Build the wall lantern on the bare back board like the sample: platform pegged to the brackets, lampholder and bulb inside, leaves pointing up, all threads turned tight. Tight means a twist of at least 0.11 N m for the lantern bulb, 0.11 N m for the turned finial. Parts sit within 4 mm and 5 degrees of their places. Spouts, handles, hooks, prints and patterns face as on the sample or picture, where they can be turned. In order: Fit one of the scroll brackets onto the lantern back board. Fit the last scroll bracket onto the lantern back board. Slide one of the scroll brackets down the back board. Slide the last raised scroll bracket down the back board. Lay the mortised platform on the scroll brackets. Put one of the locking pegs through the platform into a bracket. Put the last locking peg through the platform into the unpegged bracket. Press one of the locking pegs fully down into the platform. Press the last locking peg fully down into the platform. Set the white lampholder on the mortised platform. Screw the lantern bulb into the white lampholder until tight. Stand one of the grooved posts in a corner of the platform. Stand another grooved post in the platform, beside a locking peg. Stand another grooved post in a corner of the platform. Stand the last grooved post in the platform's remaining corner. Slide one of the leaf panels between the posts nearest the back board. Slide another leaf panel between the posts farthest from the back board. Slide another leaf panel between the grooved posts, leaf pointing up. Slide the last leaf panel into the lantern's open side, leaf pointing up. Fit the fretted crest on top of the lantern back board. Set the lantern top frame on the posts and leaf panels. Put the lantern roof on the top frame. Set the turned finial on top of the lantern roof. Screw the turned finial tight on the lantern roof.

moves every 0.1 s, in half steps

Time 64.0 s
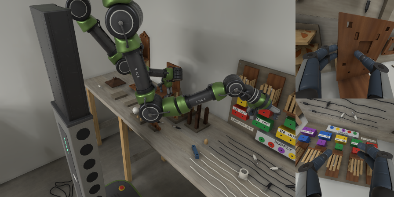C530 R627640449552580532426523563063t500459645i512539646m488539646e504629450 L527692598486596525442472576041t500532645i512474646m488474646e464617552

Lt500505500i500492500m500492500
L494490500t500502500
Lt500501501i500494501
hold
Lm500498501
Li500499500
Lm500499500
hold
L496498501
hold
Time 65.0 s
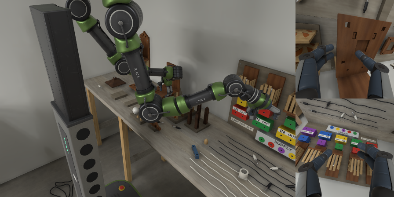C530 R627640449552580532426523563063t500459645i512539646m488539646e504629450 L527690598486596525442472576053t500536646i512465647m488465646e463618552

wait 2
Lt500501500
Lt500506502i500494502m500494502
Lt500519503i500482503m500482503
Lt500530502i500469502m500471502
Lt500529499i500469498m500471499
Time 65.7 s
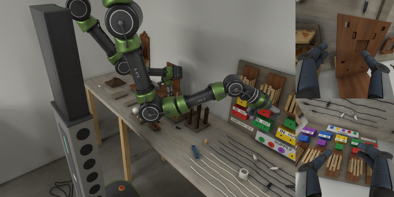C530 R627640449552580532426523563063t500459645i512539646m488539646e504629450 L527690598486596525442472576096t500558649i512443650m488445650e463618552

Lt500522497i500477497m500478498
Lt500513497i500488497m500486497
hold
hold
L485492492496504498500t500496500i500504500m500503500
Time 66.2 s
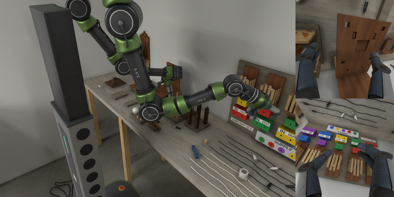C530 R627640449552580532426523563063t500459645i512539646m488539646e504629450 L527690598486596525442472576126t500575646i512427647m488427647e463618552

L472484479493510498500t500488500i500512500m500512500
L448478455486520496500m500512500
L425478430482528494500t500490499i500510499m500511499
L405492405476534494500t500490499i500510499m500511499
L395508390475538492500t500489500i500511500m500511500
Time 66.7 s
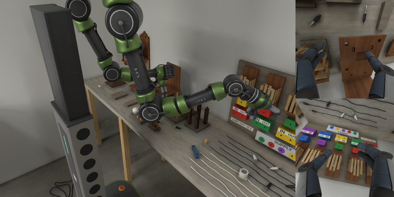C530 R627640449552580532426523563063t500459645i512539646m488539646e504629450 L516687587493598517453482586098t500559645i512443646m488444646e446626547

L391528382474538494500t500488500i500512500m500512500
L393546384476538494500t500488500i500513498m500513497
L395568393476536494500t500488495i500512494m500512493
L397586401476534494500t500488490i500513488m500513487
L404602422476532494500t500487485i500512486m500512487
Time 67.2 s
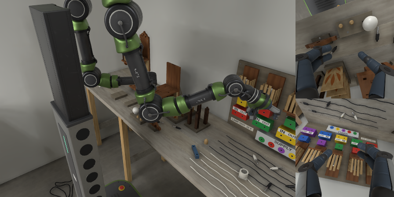C530 R627640449552580532426523563063t500459645i512539646m488539646e504629450 L496698565499600502475498597059t500540639i512463639m488464637e418631541

L412610441479528494500t500488488i500511490m500511491
L431602462483522496500t500489492i500510494m500511495
L449586478489516496500t500490497i500510498m500510498
L470556489t500494499i500506499m500506499
L483530496t500495500i500505500m500505500
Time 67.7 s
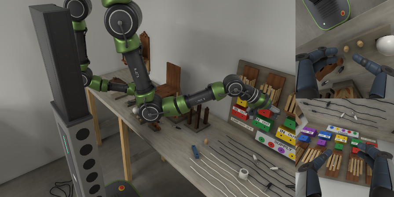C530 R627640449552580532426523563063t500459645i512539646m488539646e504629450 L485715559501600493488507599031t500525629i512477630m488477630e405631540

Lt500498499i500501500m500501500
Lt500492496i500506498m500506498
Lt500498499i500502499m500502499
Lt500493497i500505498m500505498
L497502500t500502502i500499501m500498501
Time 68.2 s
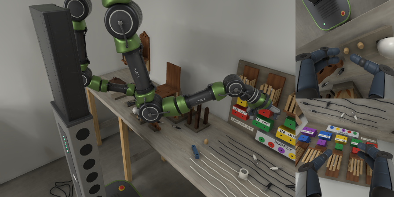C530 R627640449552580532426523563063t500459645i512539646m488539646e504629450 L485716559501600493488507599020t500519627i512481629m488482629e405631540

L498514501
L498528501
L498538501m500499501
L498540501
L498530501
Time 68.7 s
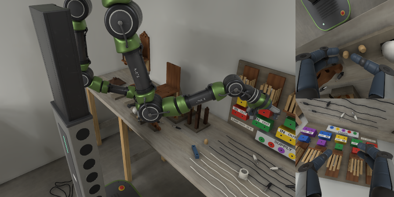C530 R627640449552580532426523563063t500459645i512539646m488539646e504629450 L485721559501600493488507599025t500522629i512480630m488480631e406631540

hold
L497506500
hold
Lt500501501
Lt500501502
Lt500497502i500504501m500504500
Lt500497501i500505500m500505500
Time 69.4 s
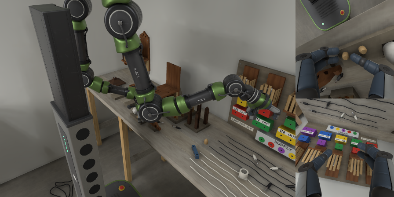C530 R627640449552580532426523563063t500459645i512539646m488539646e504629450 L485722559501600494488506599022t500520629i512481631m488481631e407631540

Lt500496501i500505500m500505500
Lt500496501i500505500m500505500
Lt500496501i500505500m500505500
Lt500496501i500505500m500505500
Lt500496501i500505500m500505500
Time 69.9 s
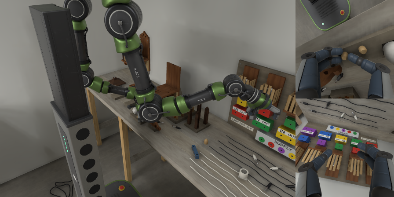C530 R627640449552580532426523563063t500459645i512539646m488539646e504629450 L485722559501600494488506599010t500515629i512488631m488488631e407631540

Lt500501501i500505500m500505500
Li500505500m500501500
Lt500502500i500505500
Lt500498500i500500499m500502499
Lt500496499i500500499m500504498
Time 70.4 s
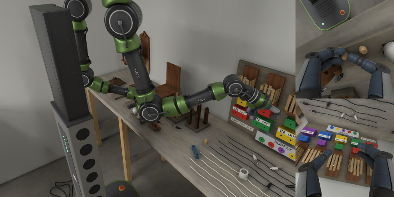C530 R627640449552580532426523563063t500459645i512539646m488539646e504629450 L485723559501600493488507599006t500515629i512493631m488490631e407631540

Lt500495498i500500498
hold
Li500502499
Lt500497499
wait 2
L497486497
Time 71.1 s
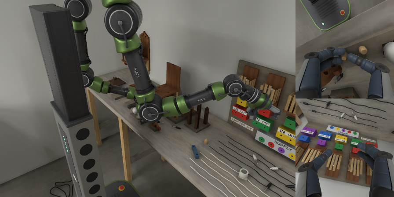C530 R627640449552580532426523563063t500459645i512539646m488539646e504629450 L485723559501600493488507599005t500513628i512493630m488490631e407631540

L497470497
L499454498
L500442500500498500500
L511428504499492498500
L525414510499484498500
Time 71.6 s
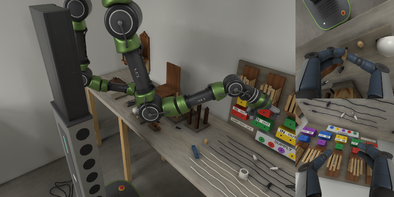C530 R627640449552580532426523563063t500459645i512539646m488539646e504629450 L485715559501600493487507599005t500513629i512493630m488490631e405631540

L551400525497476497500
L575392538499470496500
L595394553499466496500
L605402568499462496500
L609414581499462496500
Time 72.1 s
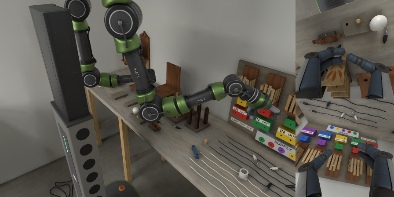C530 R627640449552580532426523563063t500459645i512539646m488539646e504629450 L502694567506600493467509594005t500513629i512493630m488490631e417631541

L609424594499460496500
L608436605499460496500
L603446614499458496500
L600456623499458493500
L595464629499458493500
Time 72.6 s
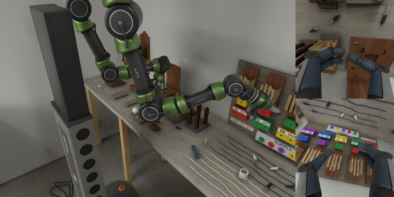C530 R627640449552580532426523563063t500459645i512539646m488539646e504629450 L522683588511599494443511581005t500513629i512493630m488490631e442627549

L589474635499456493500
L583484637499454493500
L571498629500454494500
L558512611500458494500
L536526579500466494500
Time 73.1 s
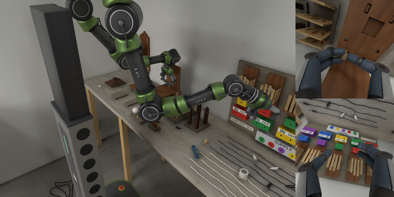C530 R627640449552580532426523563063t500459645i512539646m488539646e504629450 L538682612516599497423514562005t500513629i512493630m488490631e464615564

L518534545500476494500
L504530520
hold
Li500501500m500504497
hold
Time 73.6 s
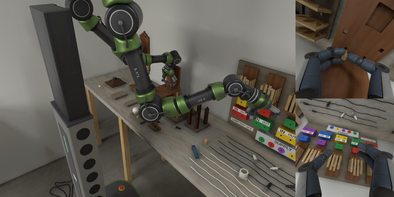C530 R627640449552580532426523563063t500459645i512539646m488539646e504629450 L540686616518598498418516555005t500513629i512493630m488490631e469610568

hold
hold
L499502498496500498500
L499506498495500497500
L497512500493500495500
L497514500495500497500
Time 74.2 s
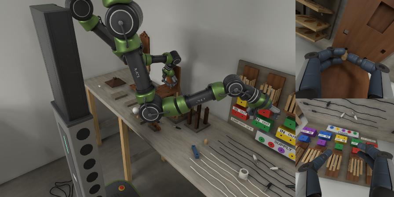C530 R627640449552580532426523563063t500459645i512539646m488539646e504629450 L540688616519598496418518555005t500513629i512493630m488490631e469609569

L497516500
L497514500
L497510500499500498500
hold
hold
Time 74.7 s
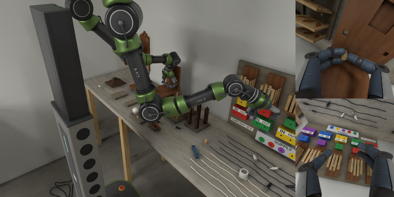C530 R627640449552580532426523563063t500459645i512539646m488539646e504629450 L540690616520598495419520555004t500513628i512493630m488490630e469609570

hold
L497510500t500496498i500501499m500506497
L497518500t500492496i500504498m500509496
L497524500t500488493i500507496m500511494
L497528500m500511494
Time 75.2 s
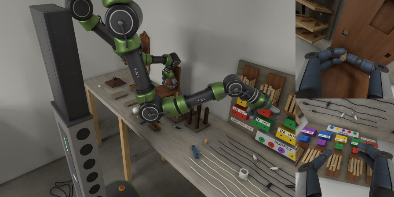C530 R627640449552580532426523563063t500459645i512539646m488539646e504629450 L540692616520598495419520555001t500510626i512493630m488490630e470608570

L496532498t500491496i500508496m500512494
L496534498t500493497
L496528498m500512493
hold
hold
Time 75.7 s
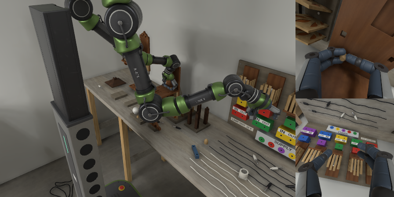C530 R627640449552579532426523563063t500459645i512539646m488539646e504629450 L540695616520598495419520555000t500509625i512494629m488491630e472606571

hold
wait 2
L496506498t500497499i500504498m500506497
L496502498t500500501i500501500m500501500
Lt500501500i500499500m500499500
Lt500503500i500497500m500498500
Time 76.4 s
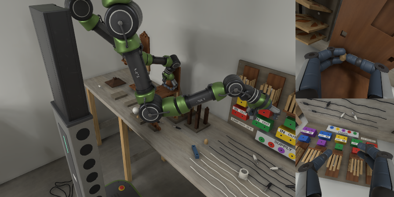C530 R627640449552580532426523563063t500459645i512539646m488539646e504629450 L540695616520598495419520555002t500510625i512493629m488489630e472606571

L497502500t500504500i500496500m500497500
Lt500510502i500488501m500491500
Lt500513504i500486501m500490499
Lt500515506i500486501m500492500
Lt500514506i500495501m500497500
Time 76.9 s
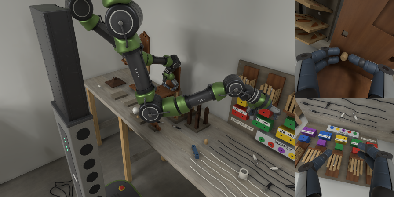C530 R627640449552580532426523563063t500459645i512539646m488539646e504629450 L541695616520598495419520555018t500516625i512482630m488481630e472606571

Lt500514507i500500501
Lt500514506m500501500
L490506501t500509505i500500499m500500501
L489500502500498500500t500502502i500501499m500502499
L486490502t500497500i500503498m500504498
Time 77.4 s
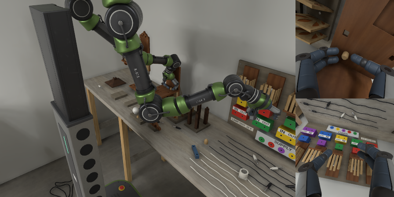C530 R627640449552580532426523563063t500459645i512539646m488539646e504629450 L541694616520598495419520555025t500522627i512479630m488479631e472606571

L486472499500500500500t500493498i500506498m500507497
L486454493502506499500t500493498i500506498
L475448474503520500500t500503503i500498502m500497502
L458452451504536502500i500496502
L432466424505556503500
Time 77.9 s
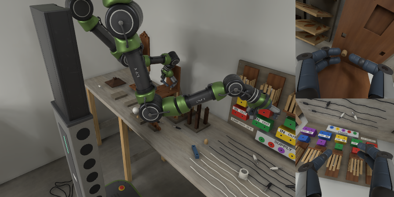C530 R627640449552580532426524563063t500459645i512539646m488539646e504629450 L538688615520598495421519558017t500517627i512483629m488484629e465613566

L410480404505572503500t500502501
L391494391505584503500
L383506387507588505500
L378516391507590505500
L379524396507592505500
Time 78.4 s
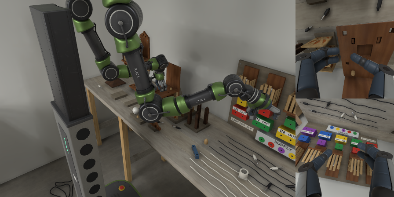C530 R627640449552580532426523563063t500459645i512539646m488539646e504629450 L519686594513599490462514592024t500521629i512480630m488480631e438628550

L381532404507592505500
L385540412507592505500
L391548419507590505500
L395558427507590505500
L403568436505590503500
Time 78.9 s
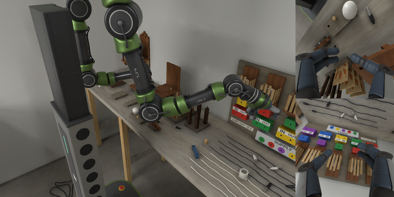C530 R627640449552580532426523563063t500459645i512539646m488539646e504629450 L497694577503599490521509597024t500521629i512480630m488480631e410631539

L408578445505590503500
L416588454505588503500
L422594461505584503500
L436588471504570502500
L449576480504554502500
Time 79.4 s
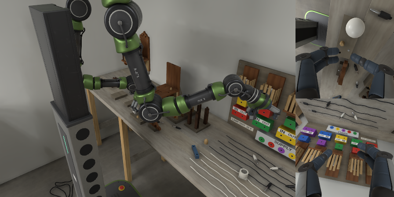C530 R627640449552580532426523563063t500459645i512539646m488539646e504629450 L482710568495600494570508571024t500521629i512480630m488480631e393628533

L468550490503532500500
hold
hold
hold
hold
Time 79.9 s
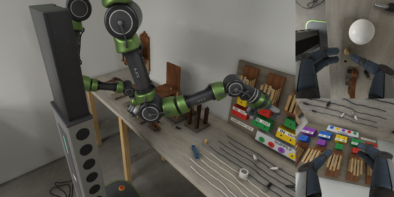C530 R627640449552580532426523563063t500459645i512539646m488539646e504629450 L478717567494600496579507560024t500521629i512480630m488480631e391628532

hold
L500514500500502500500
L500526500
L500536500497502500500
L500536500
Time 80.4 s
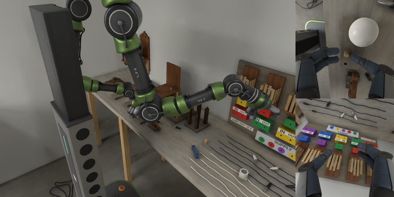C530 R627640449552580532426523563063t500459645i512539646m488539646e504629450 L478720567494600496580507560024t500521629i512480630m488480631e393628532

L500526500
hold
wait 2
Lt500502501
hold
Lt500498501i500504500m500504500
